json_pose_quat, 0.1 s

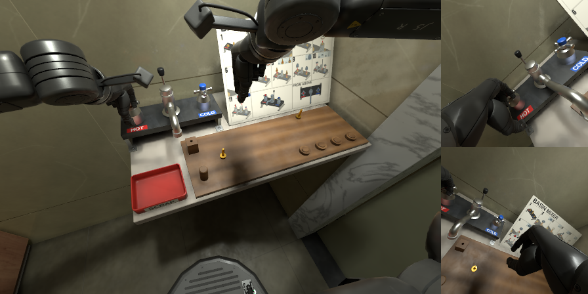R 440 -126 1096, 5 0 -100, 100 -3 5, 6, tips 15 31 124, 15 61 125, 6 44 75, -10 40 66, -22 39 60. L 519 138 1011, 14 0 -99, -99 3 -14, 35, tips 15 -12 124, 15 -81 126, 6 -44 74, -10 -40 66, -21 -39 60. Base. Head -11 46. Camera 113 -16 1326, 62 -13 -78, -19 -98 2
{"right": {"position": [0.440, -0.126, 1.096], "rotation": [0.019, 0.717, 0.696, 0.020], "gripper": 0.006, "thumb": [0.015, 0.031, 0.124], "index": [0.015, 0.061, 0.125], "middle": [0.006, 0.044, 0.075], "ring": [-0.010, 0.040, 0.066], "little": [-0.022, 0.039, 0.060]}, "left": {"position": [0.519, 0.138, 1.011], "rotation": [0.050, -0.696, 0.714, -0.048], "gripper": 0.035, "thumb": [0.015, -0.012, 0.124], "index": [0.015, -0.081, 0.126], "middle": [0.006, -0.044, 0.074], "ring": [-0.010, -0.040, 0.066], "little": [-0.021, -0.039, 0.060]}, "base": [0.000, 0.000, 0.000], "head": [-0.192, 0.804]}

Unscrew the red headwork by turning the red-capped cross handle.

{"right": {"position": [0.440, -0.126, 1.097], "thumb": [0.015, 0.032, 0.124], "index": [0.015, 0.062, 0.125], "middle": [0.006, 0.044, 0.074], "little": [-0.021, 0.039, 0.060]}, "left": {"position": [0.542, 0.136, 1.011], "rotation": [0.049, -0.697, 0.714, -0.048], "thumb": [0.015, -0.012, 0.125], "index": [0.015, -0.080, 0.126], "middle": [0.006, -0.043, 0.074]}}
